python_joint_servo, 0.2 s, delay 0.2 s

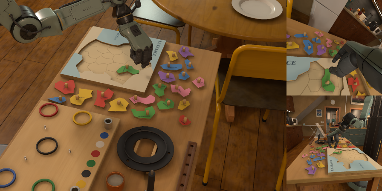R joints -35 25 74 -37 -91 76, 631 241 72, 0 -1 -100, 71 -70 0, 8, tips 19 37 148, 21 76 150, 8 52 89, -14 49 79. Torso joints 682. Base. Camera 690 -954 1019, -2 73 -68, 100 7 4
arm.servo_j([-0.611, 0.440, 1.290, -0.638, -1.595, 1.323])
arm.gripper.move(0.008)
arm.move_thumb(0.019, 0.037, 0.148)
arm.move_index(0.021, 0.076, 0.150)
arm.move_middle(0.008, 0.052, 0.089)
arm.move_ring(-0.014, 0.049, 0.079)
torso.move(0.682)
base.move(0.000, 0.000, 0.000)

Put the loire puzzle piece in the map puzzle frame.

arm.servo_j([-0.442, 0.605, 1.015, -0.591, -1.358, 1.186])
arm.move_index(0.020, 0.075, 0.150)
arm.move_ring(-0.014, 0.048, 0.080)
